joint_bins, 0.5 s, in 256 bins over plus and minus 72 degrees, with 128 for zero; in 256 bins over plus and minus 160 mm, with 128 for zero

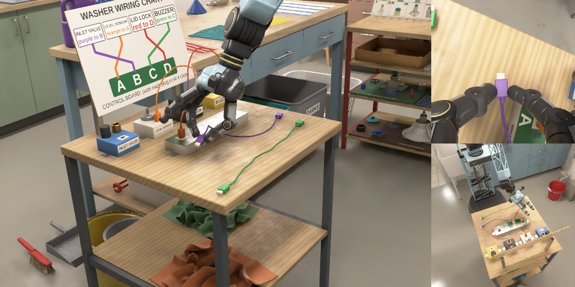R joints -5 43 -1 103 53 28 -55, 792 154 91, 24 38 -89, 94 15 32, 12, tips 0 -20 176, 30 98 175, 0 16 178, -30 108 170. Torso joints 567. Base. Camera 40 1140 619, 53 -74 -41, -82 -57 -5

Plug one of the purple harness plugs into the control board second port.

134 120 136 141 114 96 92 0 128 129 128 128 128 128 128 125 127 128 128 129 128 128 128 128
